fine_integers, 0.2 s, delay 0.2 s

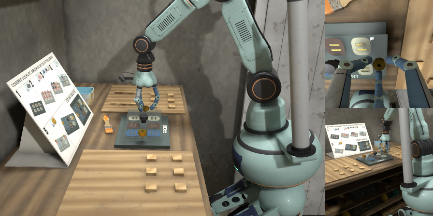R 396 -94 63, -1 0 -100, -53 -85 0, 37, tips 0 -26 147, 23 13 147, -23 13 147. Base. Camera 361 1170 539, -3 -93 -36, -100 2 3
39636,-9364,6272,30205,-8579,-193,3672,0,-2617,14701,2290,1342,14678,-2292,1305,14722,0,0,0

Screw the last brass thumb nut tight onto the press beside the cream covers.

39591,-9391,6279,30895,5641,-213,3673,0,-2625,14697,2324,1329,14671,-2304,1324,14718,-1,-2,0
